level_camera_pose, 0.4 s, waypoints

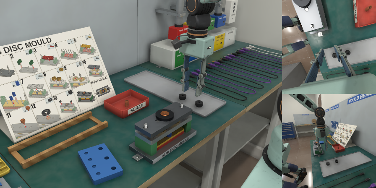R 176 445 896, -1 100 -2, -71 1 70, 43. Base. Camera 561, 0 46 89, 100 0 0
R544611474499600498429501570043 B500500500

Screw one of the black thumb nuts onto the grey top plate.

R555624490499600499429500570043
